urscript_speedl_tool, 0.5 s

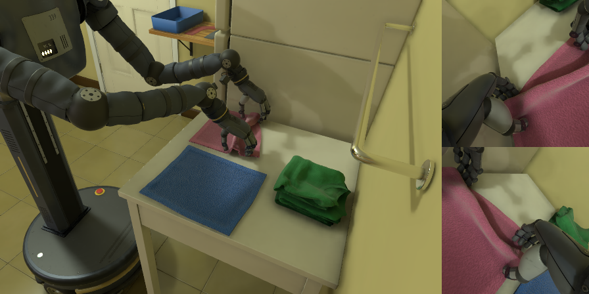R 74 605 779, 1 100 0, 100 -1 -4, 52, tips 15 13 124, 21 80 125, 4 80 125, -12 80 121, -27 82 109. L 137 599 958, -1 100 0, -94 -1 35, 52, tips 15 -13 124, 21 -80 126, 4 -81 126, -13 -81 121, -28 -83 109. Base. Camera 1422, 2 61 79, 100 -4 0

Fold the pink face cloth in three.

speedl(in_tool([0.000, 0.001, 0.001, 0.00, 0.00, -0.01]), a=5) # right
rq_move(153) # right
set_thumb([0.001, 0.024, -0.002]) # right
set_index([0.000, -0.013, 0.000]) # right
set_middle([0.002, -0.006, -0.001]) # right
set_ring([0.000, -0.009, 0.000]) # right
set_little([0.000, -0.010, 0.000]) # right
speedl(in_tool([0.000, 0.000, 0.000, 0.00, 0.00, 0.00]), a=5) # left
rq_move(130) # left
set_thumb([0.000, -0.002, 0.000]) # left
set_index([0.000, 0.003, 0.000]) # left
set_middle([0.000, 0.002, 0.000]) # left
set_ring([0.000, 0.006, 0.000]) # left
set_little([0.000, 0.006, 0.001]) # left
set_base([0.000, 0.000, 0.000])
